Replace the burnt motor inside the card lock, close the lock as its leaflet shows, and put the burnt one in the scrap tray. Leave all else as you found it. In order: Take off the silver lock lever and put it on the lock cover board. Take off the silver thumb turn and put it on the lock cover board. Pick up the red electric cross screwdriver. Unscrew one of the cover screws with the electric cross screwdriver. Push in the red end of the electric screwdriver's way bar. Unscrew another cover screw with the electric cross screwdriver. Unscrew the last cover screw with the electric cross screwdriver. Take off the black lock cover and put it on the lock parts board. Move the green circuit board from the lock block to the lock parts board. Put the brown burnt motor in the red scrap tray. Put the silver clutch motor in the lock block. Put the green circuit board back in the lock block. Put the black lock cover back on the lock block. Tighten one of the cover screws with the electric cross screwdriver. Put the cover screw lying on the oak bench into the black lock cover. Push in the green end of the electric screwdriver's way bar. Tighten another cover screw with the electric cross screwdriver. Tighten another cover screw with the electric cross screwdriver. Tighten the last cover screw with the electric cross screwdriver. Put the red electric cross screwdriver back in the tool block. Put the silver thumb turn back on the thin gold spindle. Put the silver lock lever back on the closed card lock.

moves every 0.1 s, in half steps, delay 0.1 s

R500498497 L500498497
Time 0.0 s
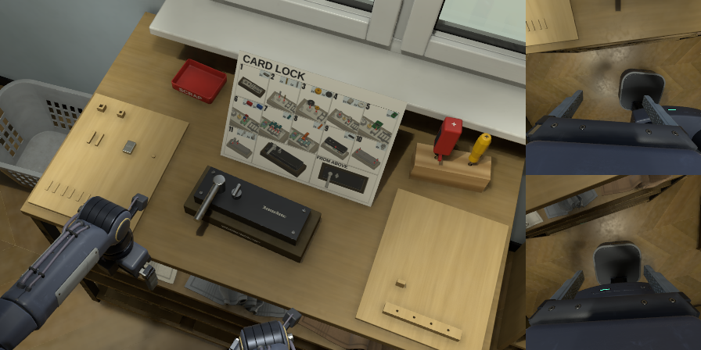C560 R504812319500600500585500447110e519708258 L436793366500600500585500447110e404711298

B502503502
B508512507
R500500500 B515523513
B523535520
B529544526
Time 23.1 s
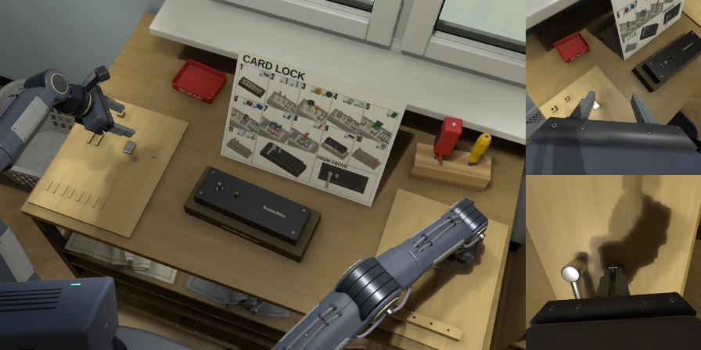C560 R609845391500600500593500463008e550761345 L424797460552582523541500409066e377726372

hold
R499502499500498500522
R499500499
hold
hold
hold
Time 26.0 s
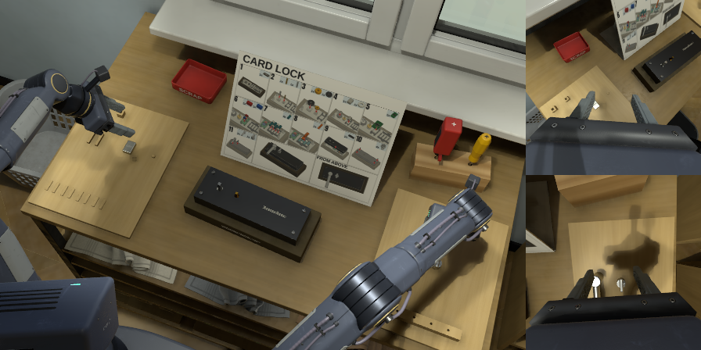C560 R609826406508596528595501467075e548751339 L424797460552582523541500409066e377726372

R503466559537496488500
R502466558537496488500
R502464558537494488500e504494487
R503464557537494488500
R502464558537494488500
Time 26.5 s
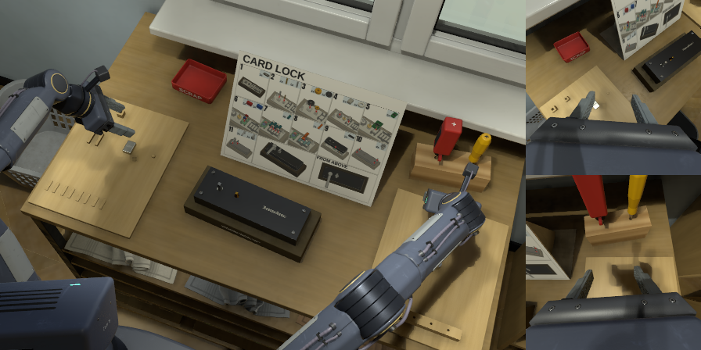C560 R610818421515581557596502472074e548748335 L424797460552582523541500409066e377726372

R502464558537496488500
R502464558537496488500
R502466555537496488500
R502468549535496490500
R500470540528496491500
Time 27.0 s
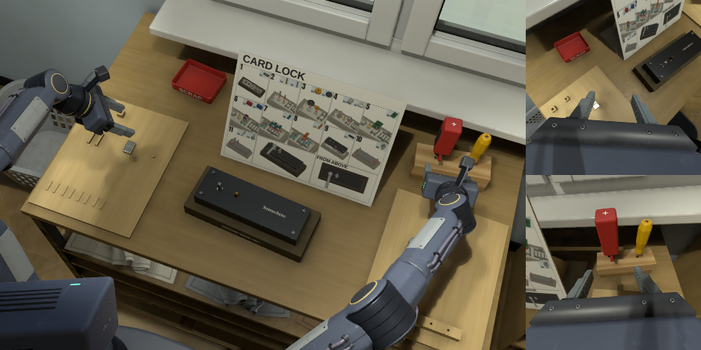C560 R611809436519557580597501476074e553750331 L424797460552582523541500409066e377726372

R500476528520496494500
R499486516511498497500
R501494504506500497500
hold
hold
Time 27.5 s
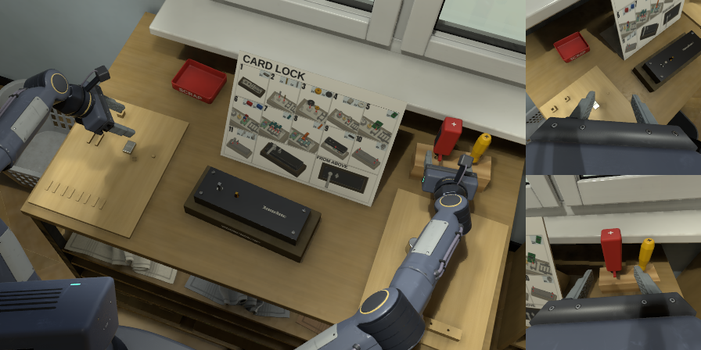C560 R611806442520546587598500478074e557755329 L424797460552582523541500409066e377726372

R502508516510500498500
R506518537521498496500
R513530555524498496500
R518528562523500497500
R513522558514500497500
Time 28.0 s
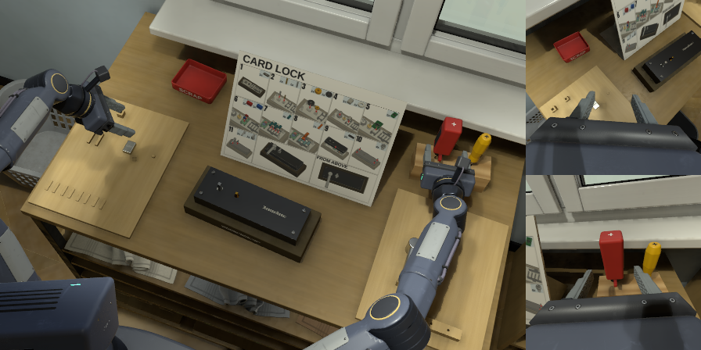C560 R613810450520534592598500479074e562766330 L424797460552582523541500409066e377726372

R510516547
R506508537
R503508531
hold
R499500504
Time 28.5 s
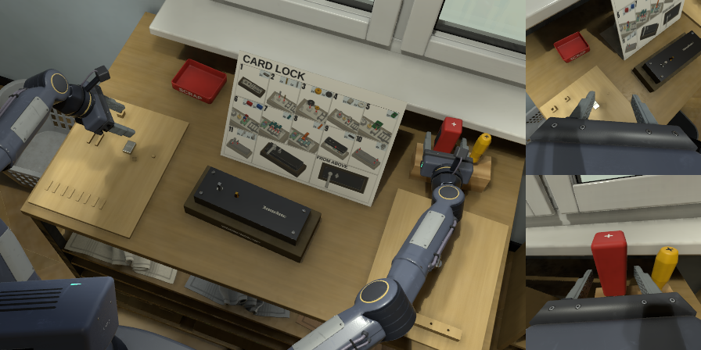C560 R616814461520530593598500479074e561779342 L424797460552582523541500409066e377726372

R500496497
R500498497500502500460
R499498499500500500460
R499498499500500500460
hold
hold
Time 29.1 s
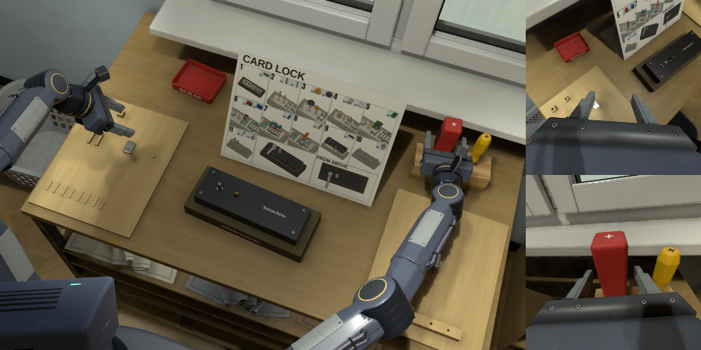C560 R616814461520530593598500479074e560780343 L424797460552582523541500409066e377726372

R499496499501500499460
R499496499501500499460
R497496497501500501490
R497496497500500500490
R499496499500500500490
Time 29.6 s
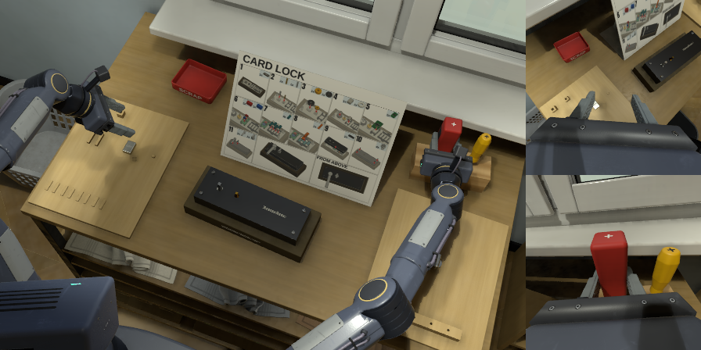C560 R616814461520530593598501479042e560780343 L424797460552582523541500409066e377726372

hold
hold
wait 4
R499496496
hold
hold
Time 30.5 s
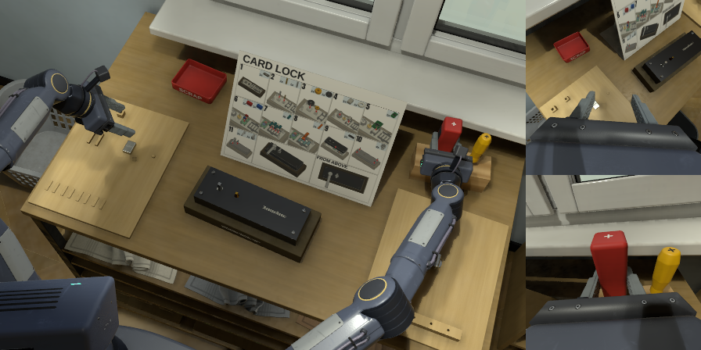C560 R616814461520530593598500479042e560780343 L424797460552582523541500409066e377726372

hold
R497488497
R497478497
R497458497
R497440497
R497424497
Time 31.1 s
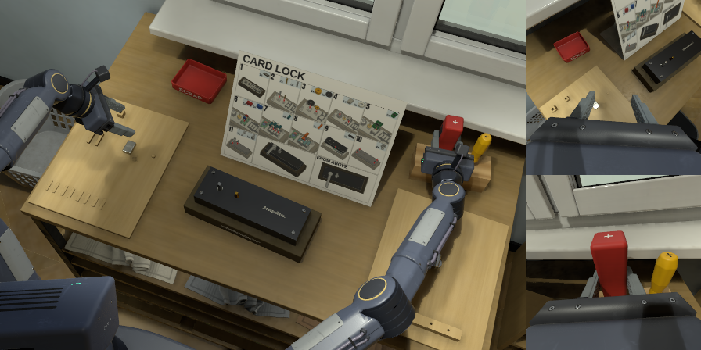C560 R616811461520530593598500479042e560778343 L424797460552582523541500409066e377726372

R497418497
R497434497
R499450499
R499474499
hold
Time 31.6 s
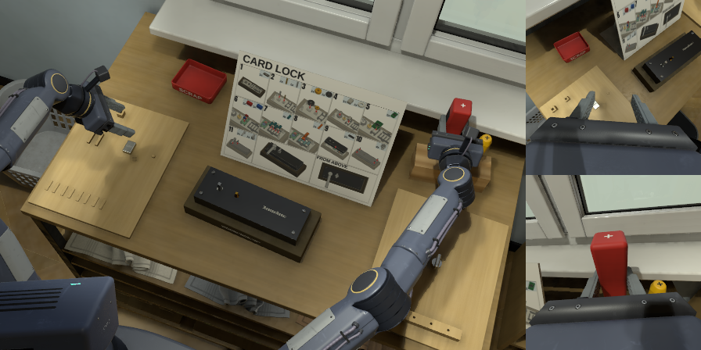C560 R616794461520530593598500479042e556770344 L424797460552582523541500409066e377726372

hold
hold
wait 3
R497498497
hold
hold
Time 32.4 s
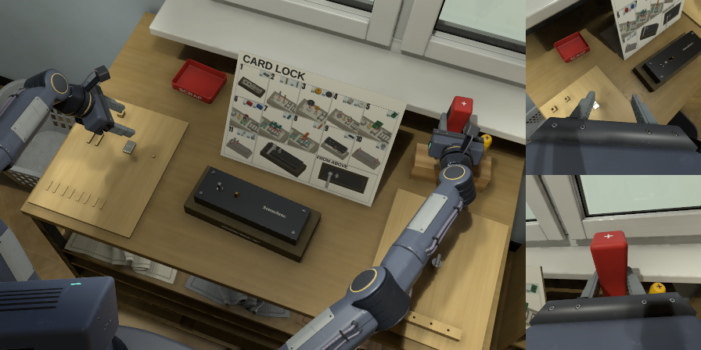C560 R616794461520530593598500479042e556770344 L424797460552582523541500409066e377726372

hold
R491492492501498499500
R481488482501496499500
R464478465500490500500
R444470451499484501500
R429462438499480501500
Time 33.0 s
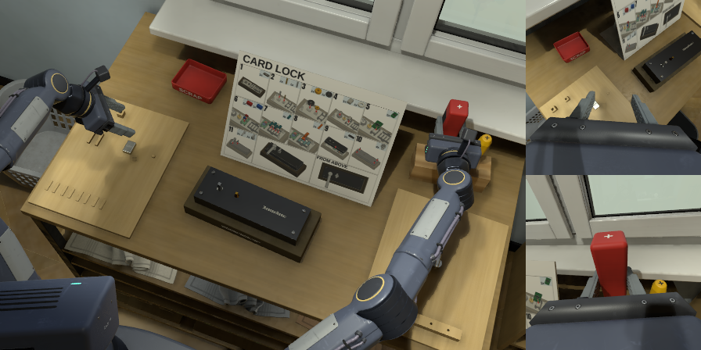C560 R611791457516530594599500483042e557765338 L424797460552582523541500409066e377726372

R419458431500478500500
R412456433500478500500
R406458441499476499500e480442435
R399460457497476500500
R395462473499478501500 L501498499500500500505
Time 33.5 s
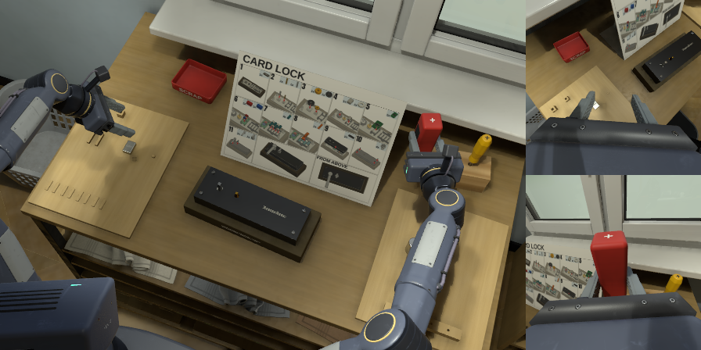C560 R590781441498531595600499502042e557748318 L424797460552582523541500409066e377726372

R390462490500480500500 L510492498501500499500
R390468504500482500500 L524486496503500494500
R387470518500484500500 L551474491506500489500
R390470526500486500500 L576464488507500484505
R393472532500486500500 L595452486508500480497
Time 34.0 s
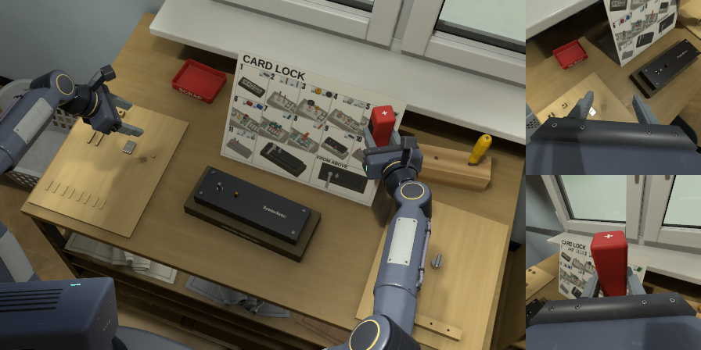C560 R562773441483531593598500517042e550739312 L432793459556579525541500409071e378726371

R396474532500486500500 L602448485511500477500
R394474534501486501500 L607444485511500474500
R394474534501488501500 L609444483510500476507
R393474535500488500500 L609446483510500476500
R393474535500488500500 L610444482513500476500
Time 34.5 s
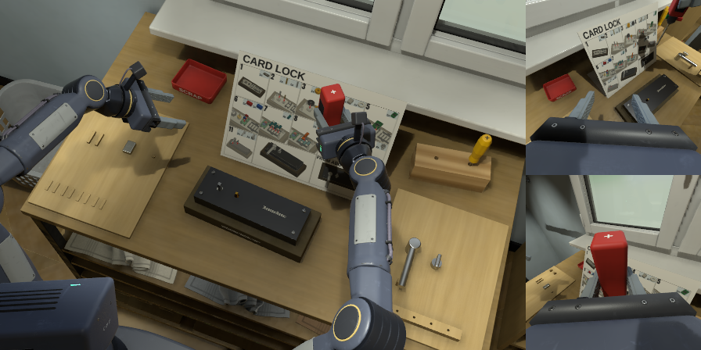C560 R535767450473531591596500529042e544735319 L458781456570564531541500409068e380724370

R394472534501488499500 L606444483513500476500
R400474531501488499500 L605446485511500477500
R404476529500488500500 L599448485508500477500
R421480523500490500500 L583454486508500480500
R445484516501494501500 L556468491506500486500
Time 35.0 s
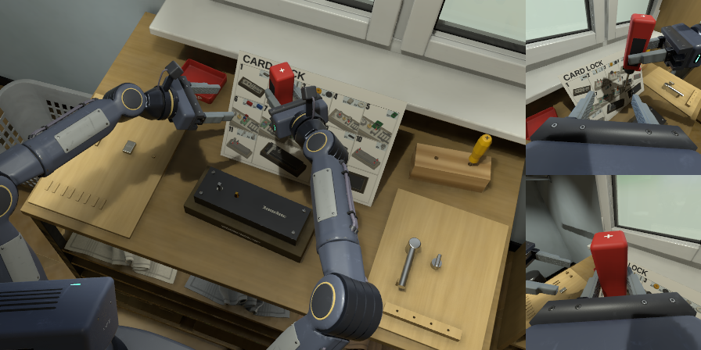C560 R510762459463532587592500539042e536733328 L485767453581546536541500409068e386725373

R469488509501496501500 L532480493504500493500
R486494503 L514490494501500496500
L504496496
hold
hold
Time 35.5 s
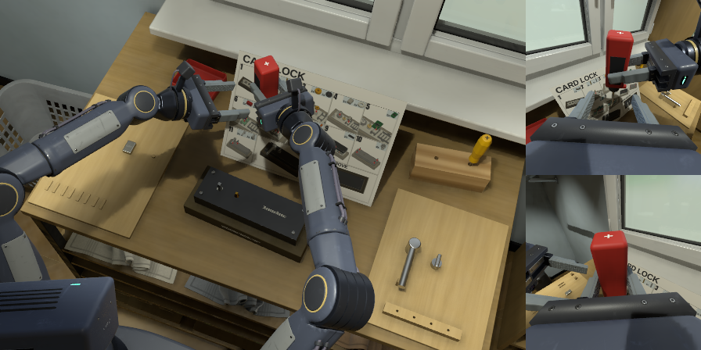C560 R504760461461531586591500541042e533733332 L491764452583541537541499409068e388725375

hold
hold
hold
L497498500
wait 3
L526512505
L552524515503500500500
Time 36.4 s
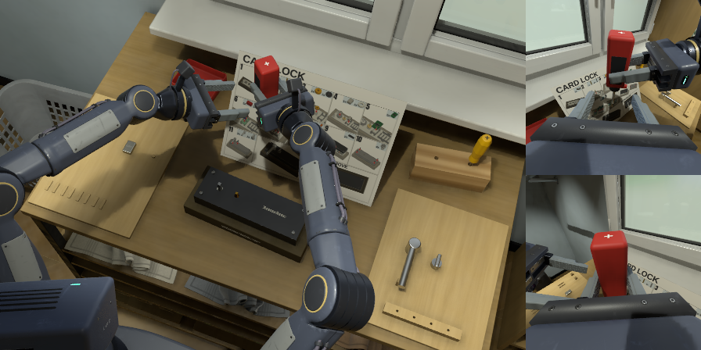C560 R504760461461531587591500541042e533733332 L491764452583541537541499409068e388726375

L565530519
L558526518
R499496496 L544520512
L530514512
L513504510
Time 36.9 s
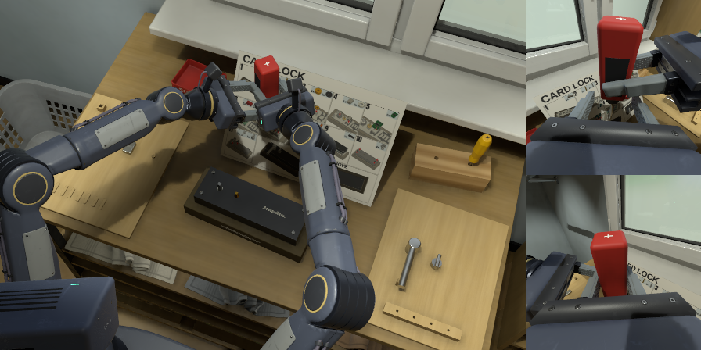C560 R504760461461531587591500541042e533733332 L505771457583541537541500409068e399730383

L500500508
L494498509
L493498507
L493500510
L492498511500500500500
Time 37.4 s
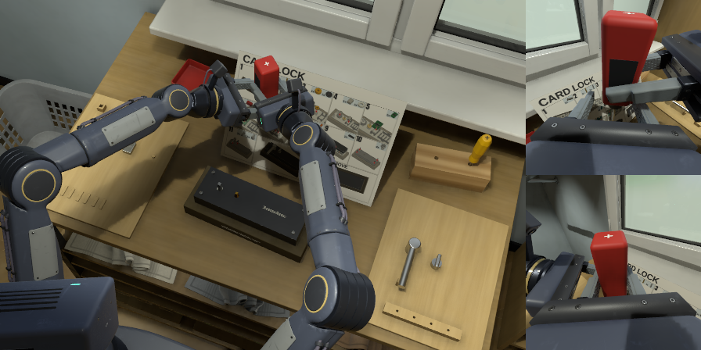C560 R504760461461531587591500541042e533733332 L506772459583541537541500409069e400732385

hold
hold
L496496487
L487490476
L466478469
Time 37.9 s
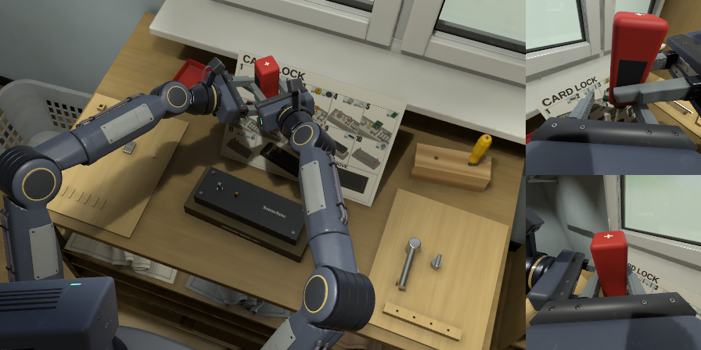C560 R504760460461531587591500541042e533733331 L505772460583541537541500409068e400732385

L446470467
L439468468
L445472471
L464482482
hold
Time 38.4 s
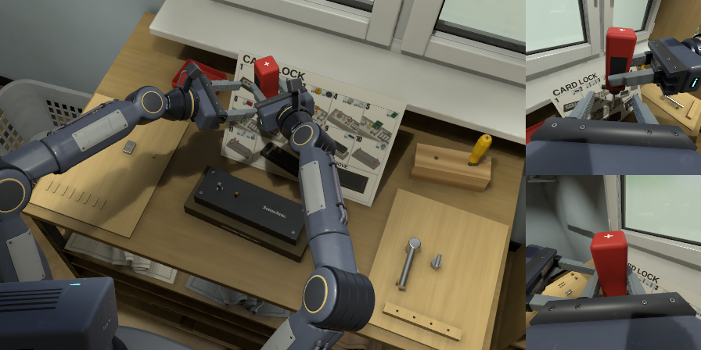C560 R504760460461531587591500541042e533733332 L493765453583541538541500409068e389726376

hold
hold
hold
L467514502499500507500
R496498496501498499500 L434530508494500514500
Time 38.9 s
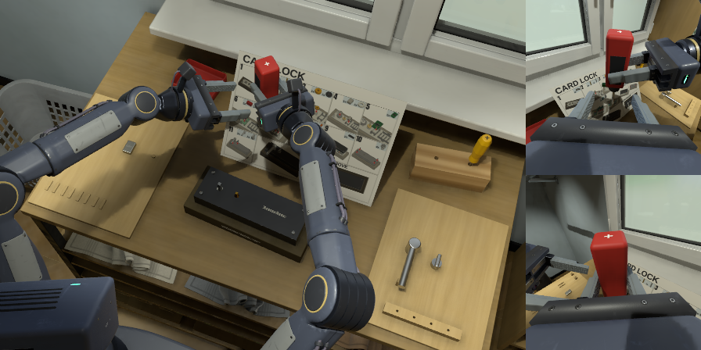C560 R504760460461531587591500541042e533733332 L492765452583541537541500409068e388726375

R479510490501490499500 L408540511493500518500
R460522483500478500500 L403544511490500521500
R446532478500468500500 L398548512490500521500
R442534476501466501500 L400548514490500521500
R438536475501464501500 L398546512490500521500
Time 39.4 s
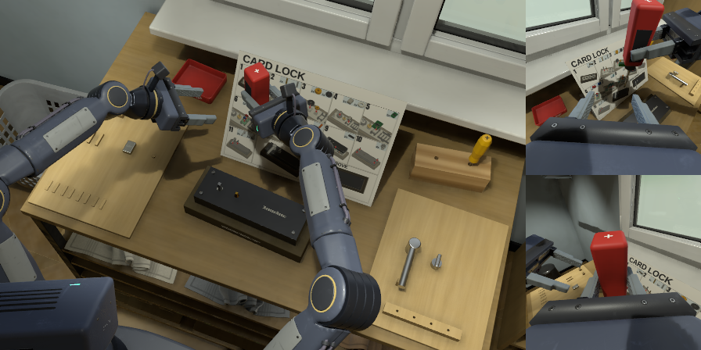C560 R497765458450532580585500553042e537736333 L470775455576556534541501409068e382725371

R439538474500464500500 L397546511489500523500
R438538472500462500500e510532532 L394548511490500524500e496500499
R439538471500462500500 L397548511492500523500
R438538472500462500500 L400544511490500521500
R440542472500464500500 L397546514489498523500
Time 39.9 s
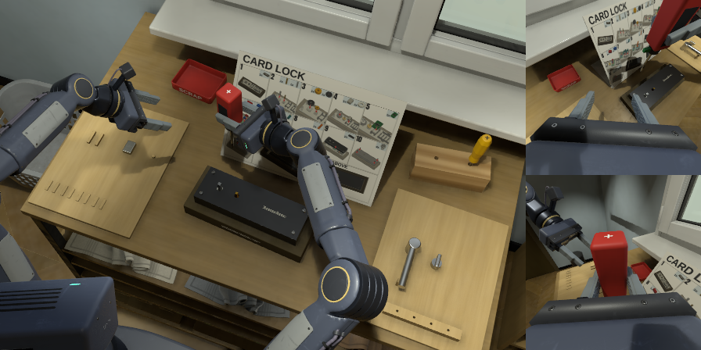C560 R481775452427531560564500577042e541745340 L444787458564572529540501409068e379725370

R447552476501468501500 L408542511492500520500
R459560479501474501500 L427532506495500517500
R476562485500484500500 L456518502496500510500
R493548493 L484506499
R501528496
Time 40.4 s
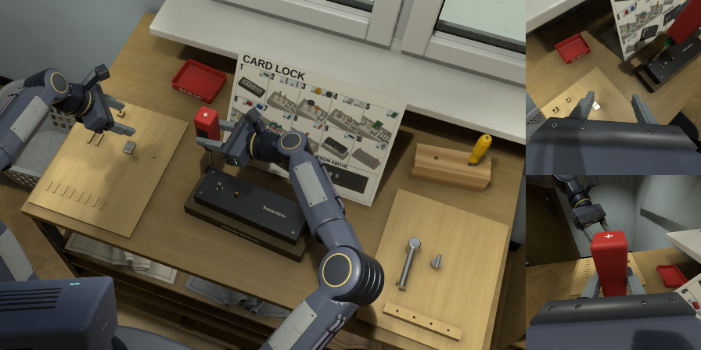C560 R469789446414531540542500591042e542755349 L424797460552582523541500409068e377726372

hold
hold
hold
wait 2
R501496499 L503498497
hold
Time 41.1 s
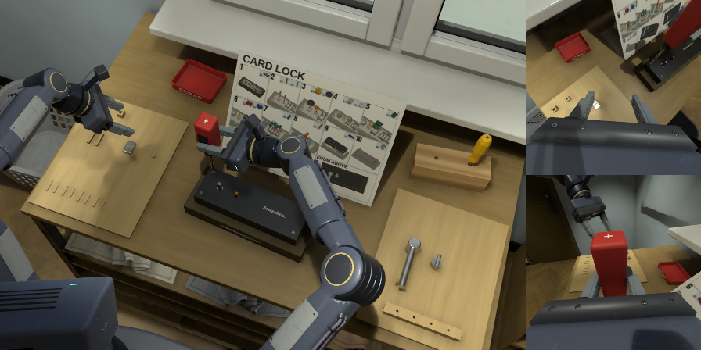C560 R470793446414531540542500591042e543757350 L423797460552582523541500409068e377727372

L503498497
hold
hold
R501500496
R501504496500500503500
R501506496
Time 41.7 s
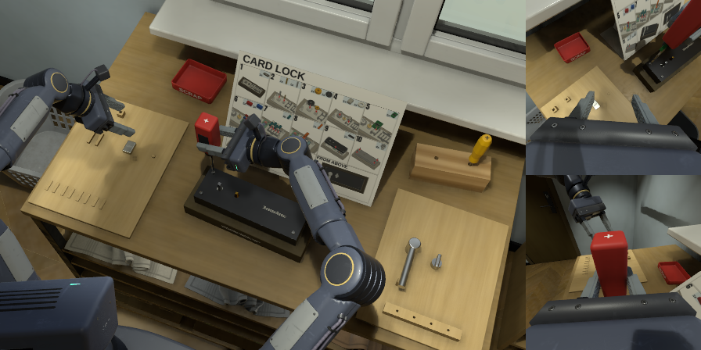C560 R470793446414531540542500591042e543757350 L424797460552582523541500409068e377726372

R500506497
R500506497
R500506497
hold
hold
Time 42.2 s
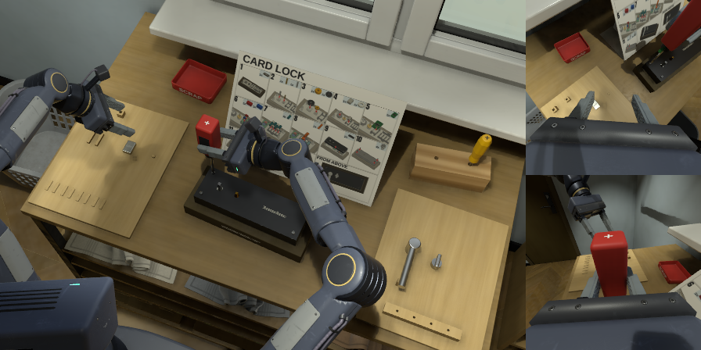C560 R470795446414530540542500591042e544758350 L424797460552582523541500409068e377726372

R499508499
R499514499
hold
L500498500
hold
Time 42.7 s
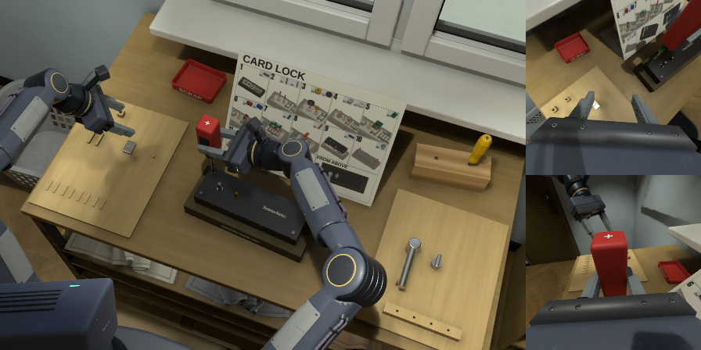C560 R470795446414530540542500591042e544758350 L424797460552582523541500409068e377726373

hold
hold
hold
hold
hold
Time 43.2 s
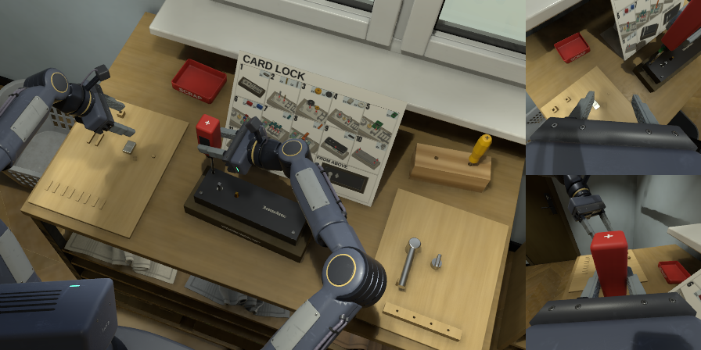C560 R470795446414530540542500591042e544758350 L424797460552582523541500409068e377727373

hold
hold
hold
R499516499
hold
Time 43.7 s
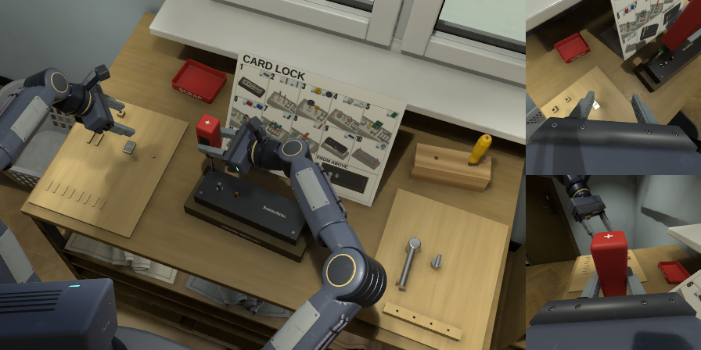C560 R470794446414530540542500591042e544758350 L424797460552582523541500409068e377727373

R499516499
hold
hold
hold
R497516497
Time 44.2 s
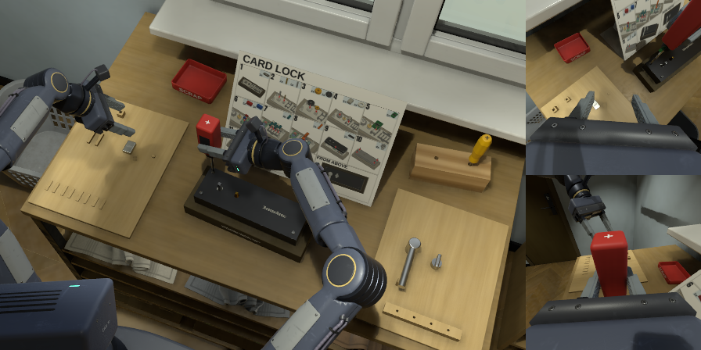C560 R470794446413530540542500591042e544758350 L424797460552582523541500409068e377727373

hold
R499516499
hold
hold
hold
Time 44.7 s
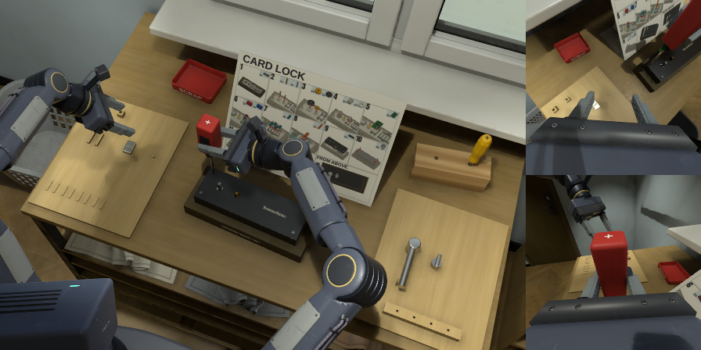C560 R470794446413530540542500591042e544758350 L424797460552582523541500409068e377727373

hold
hold
hold
hold
hold
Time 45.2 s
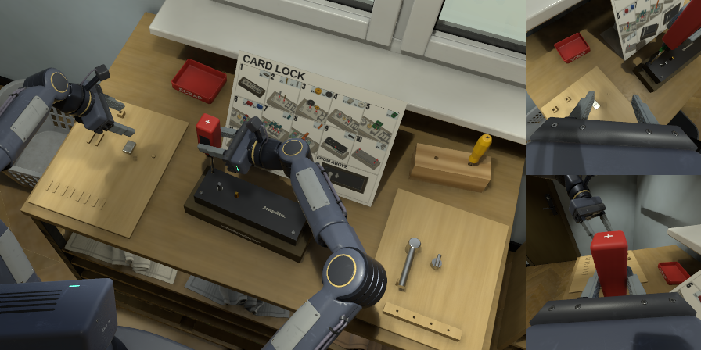C560 R470794446413530540542500591042e544758350 L424796460552582523541500409068e377727373

hold
hold
hold
hold
R499500499
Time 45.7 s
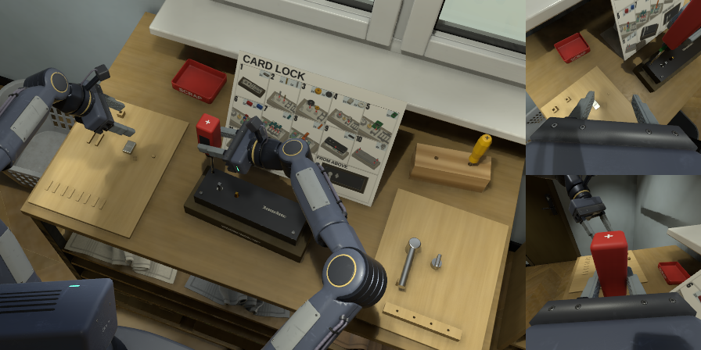C560 R470794446413530540542500591042e544758350 L424796460552582523541500409068e377727373

R496484493
R483476466
R468476435
R465496424501500499500
R470512434
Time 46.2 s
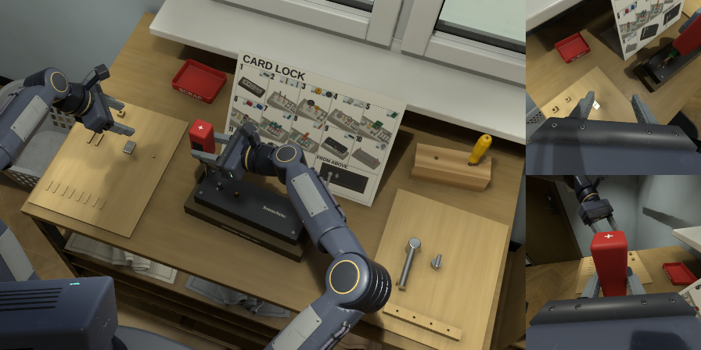C560 R466791438414531540542500591042e545754345 L424796460552582523541500409068e377727372

R483512461
hold
R500498497
hold
hold
hold
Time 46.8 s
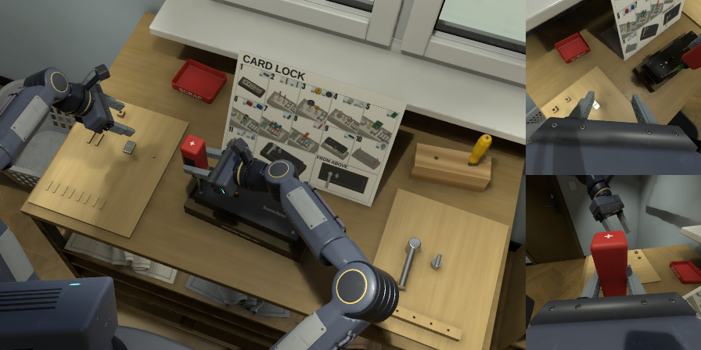C560 R463793431414531540542500591042e547752341 L424797460552582523541500409068e377727373

R501500499
R500504500500500500500
R499506499
R500506497
R500506497
R500506497
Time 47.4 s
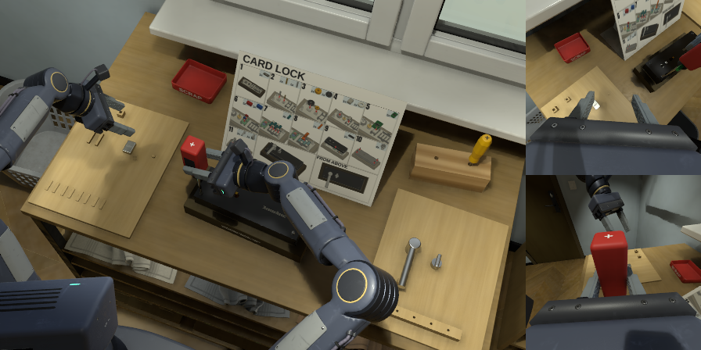C560 R463794432414531540542500591042e547753341 L424797460552582523541500409068e377727373

hold
hold
R501510499
R501514499
hold
hold
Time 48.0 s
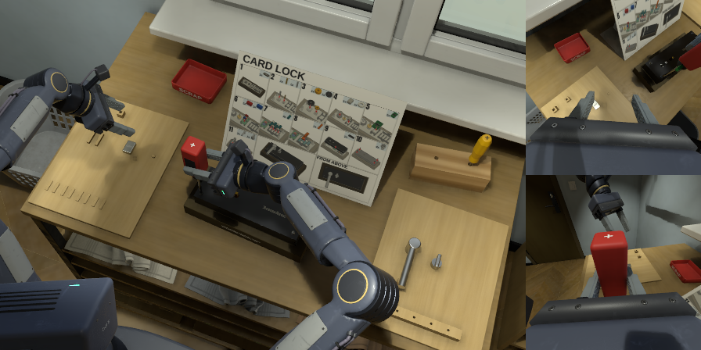C560 R463794432414531540542500591042e548753341 L424796460552582523541500409068e377727373

hold
R499516499
hold
hold
R499516499
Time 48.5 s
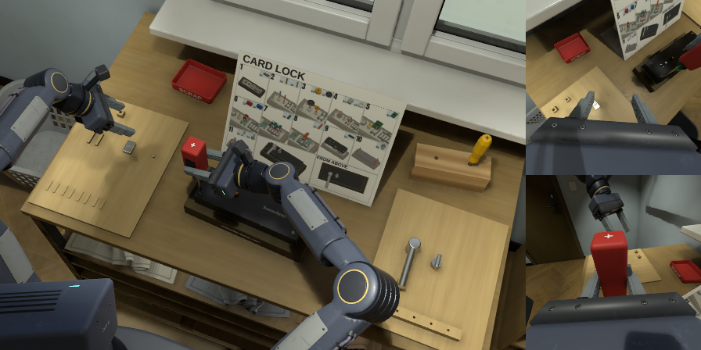C560 R463794431414530540542500591042e548753341 L424797460552582523541500409068e377727373

hold
hold
R499516499
hold
hold
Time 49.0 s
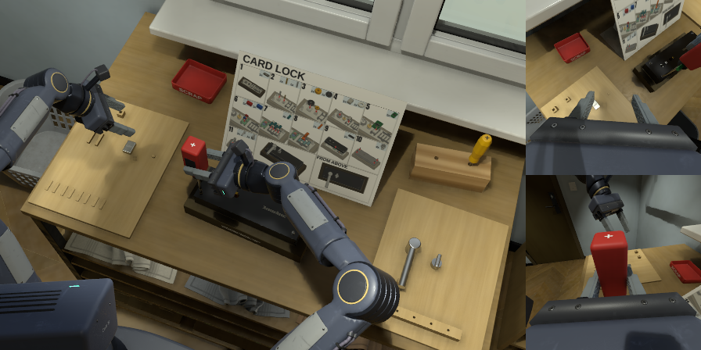C560 R463794431414530540542500591042e548753341 L424797460552582523541500409068e377727373

R499516499
hold
hold
R499516499
hold
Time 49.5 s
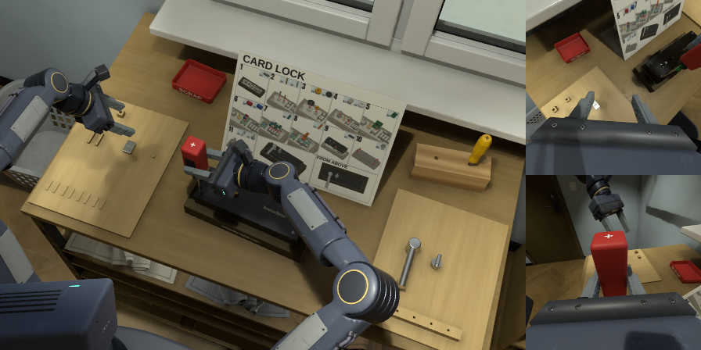C560 R463794431414530540542500591042e548753341 L424797460552582523541500409068e377727373

hold
R499514499
hold
hold
R500514500
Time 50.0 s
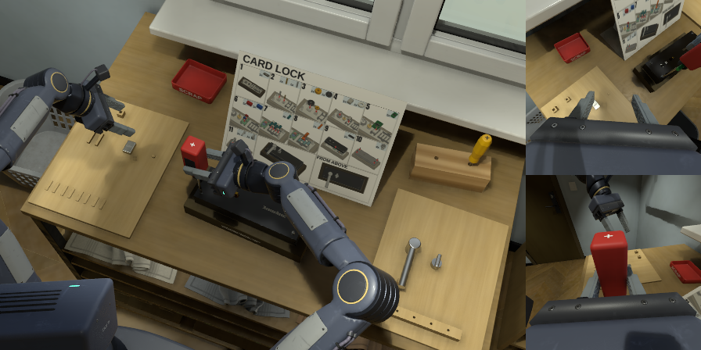C560 R463794431414530540542500591042e548753341 L424796460552582523541500409068e377727373

hold
hold
hold
hold
hold
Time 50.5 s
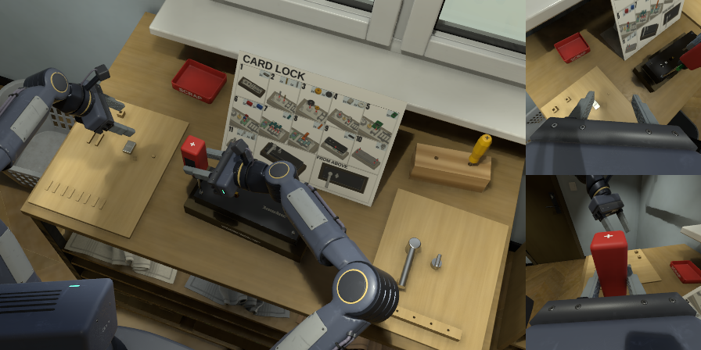C560 R463794432414530540542500591042e548753341 L424796460552582523541500409068e377727373

hold
hold
hold
hold
hold
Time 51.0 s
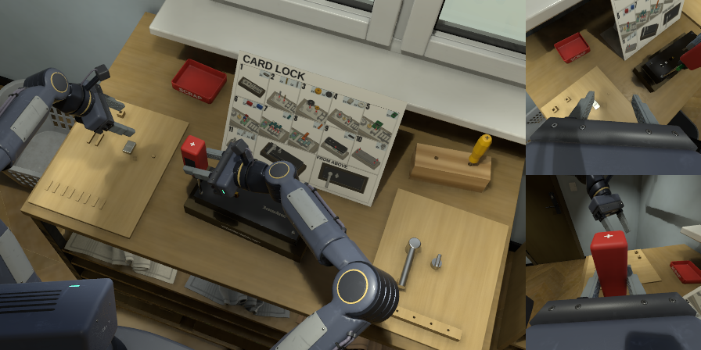C560 R463794432414530540542500591042e548753341 L424796460552582523541500409068e377727373

R500498497
R504484496
R531476483
R563476467
R587488454
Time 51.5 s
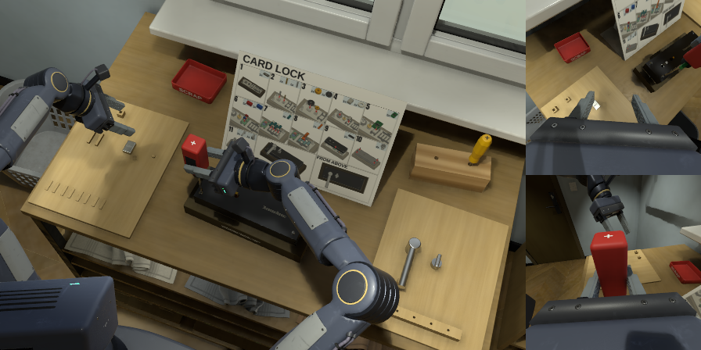C560 R465792431414531540542500591042e548751339 L424797461552582523541500409068e377727373

R596496451e528488438
R600498450
R600498450
R601498448
R601498448
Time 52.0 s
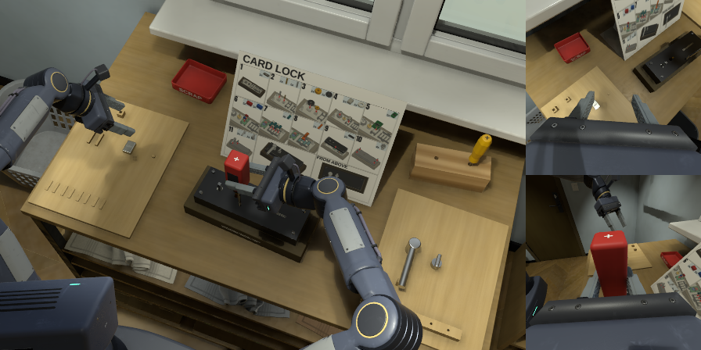C560 R492790418414531540542500591042e556747319 L424796460552582523541500409068e377726373

R601498448
R600500450
R584508457
R562516468
R534512483
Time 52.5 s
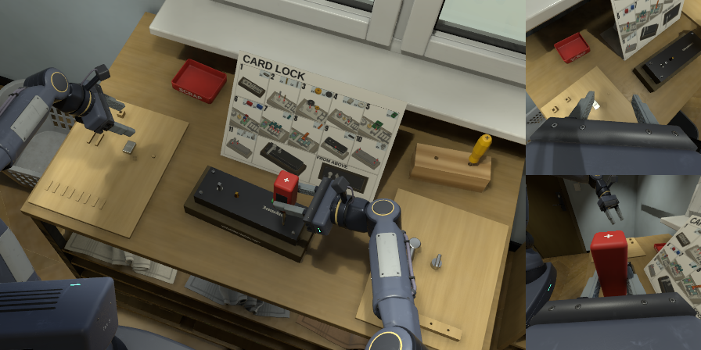C560 R514791407414531540542500591042e558747310 L424796460552582523541500409068e377726373

hold
hold
R499498499
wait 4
R497498497
hold
R499498499
